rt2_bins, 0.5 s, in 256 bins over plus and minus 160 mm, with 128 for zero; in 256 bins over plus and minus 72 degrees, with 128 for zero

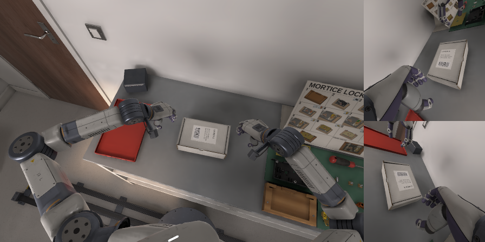R 493 -169 173, 0 0 -100, 76 65 0, 46, tips 14 17 124, 21 78 125, 4 78 125, -13 78 121, -27 80 109. L 502 166 173, 0 0 -100, -75 67 0, 46, tips 15 -16 125, 21 -77 125, 4 -78 126, -13 -78 122, -28 -80 109. Base. Camera 162 -5 946, 42 12 -90, 20 -98 -4

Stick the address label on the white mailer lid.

0 128 126 129 128 128 127 132 128 128 128 128 128 128 128 128 128 128 128 128 128 128 128 128 128 128 128 128 128 131 128 128 128 128 128 128 128 128 128 128 128 128 128 128 128 128 128 128
